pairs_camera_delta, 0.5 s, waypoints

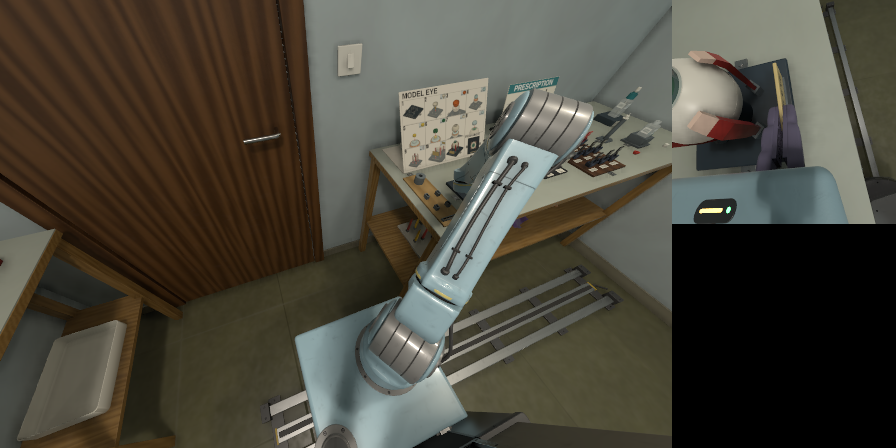R 538 -100 784, 75 17 64, 34 73 -59, 3. Base. Camera 601, 0 -63 -78

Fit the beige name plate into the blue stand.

position x=+0 y=+2 z=+5 rotation rx=-0.5 ry=+0.4 rz=-1.0 grip=-3 | base forward=+0 left=+0 turn_left=+0.0
